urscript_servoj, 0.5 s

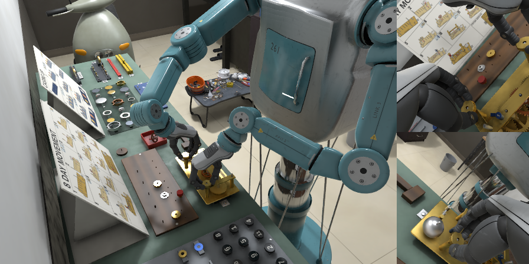R joints 68 1 -89 43 98 -100 -137, 414 -68 83, 0 0 -100, -100 -1 0, 17, tips 15 30 124, 24 63 126, 7 62 125. L joints 30 26 -60 111 6 -80 56, 414 74 82, 0 1 -100, -99 15 0, 17, tips 16 -30 124, 24 -62 125, 6 -61 125. Torso joints 433. Base. Camera 692 640 717, -34 -73 -59, -89 45 -4
servoj([1.1930, 0.0191, -1.5575, 0.7558, 1.7069, -1.7471, -2.3968]) # right
rq_move(210) # right
set_thumb([0.015, 0.030, 0.124]) # right
set_index([0.024, 0.063, 0.126]) # right
set_middle([0.007, 0.062, 0.125]) # right
servoj([0.5226, 0.4455, -1.0556, 1.9402, 0.1100, -1.3938, 0.9689]) # left
rq_move(210) # left
set_thumb([0.016, -0.030, 0.124]) # left
set_index([0.024, -0.062, 0.125]) # left
set_middle([0.006, -0.061, 0.125]) # left
set_torso([0.433])
set_base([0.000, 0.000, 0.0000])

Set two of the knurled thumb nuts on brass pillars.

servoj([1.0571, 0.4216, -1.3805, 1.2794, 1.7455, -1.2267, -1.4383]) # right
rq_move(250) # right
set_thumb([0.018, 0.041, 0.121]) # right
set_index([0.023, 0.057, 0.124]) # right
set_middle([0.006, 0.058, 0.123]) # right
servoj([0.8468, 0.6482, -1.2673, 1.7453, 1.0808, -0.8511, -0.2130]) # left
rq_move(250) # left
set_thumb([0.016, -0.040, 0.121]) # left
set_index([0.023, -0.059, 0.124]) # left
set_middle([0.006, -0.055, 0.122]) # left
set_torso([0.432])
